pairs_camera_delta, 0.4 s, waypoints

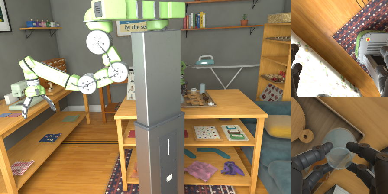R 306 -21 1898, 5 95 31, -83 21 -52, 19, tips 19 -17 146, 18 18 145, -18 18 145, -18 -17 145. L -575 79 1162, 5 95 30, 75 -23 62, 126, tips 18 74 147, 18 -74 147, -18 -74 147, -18 74 147. Base. Camera 685, -5 -95 -31

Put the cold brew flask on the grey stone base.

R: position x=-66 y=-72 z=-22 rotation rx=-0.2 ry=+1.5 rz=+0.3 grip=-16 thumb thumb_x=-1 thumb_y=+21 thumb_z=-10 index index_x=+0 index_y=-31 index_z=-15 middle middle_x=+0 middle_y=-29 middle_z=-14 ring ring_x=+0 ring_y=+30 ring_z=-15 | L: position x=-1 y=+1 z=+0 rotation rx=+0.1 ry=+0.0 rz=-0.1 | base forward=+0 left=+0 turn_left=+0.0
